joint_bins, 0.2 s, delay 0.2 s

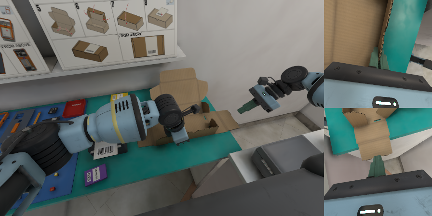R joints 106 76 -96 81 129 -68 -97, 483 -450 52, 9 60 -80, 100 -6 6, 0. L joints 97 -1 -87 85 72 -70 -6, 427 -162 22, 0 -36 -93, -100 2 0, 3. Torso joints 402. Base. Head -13 49. Camera 191 -18 504, 64 -15 -75, -22 -97 0

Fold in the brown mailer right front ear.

143 128 114 149 100 140 154 1 125 135 132 135 128 136 126 0 128 128 128 128 128 128
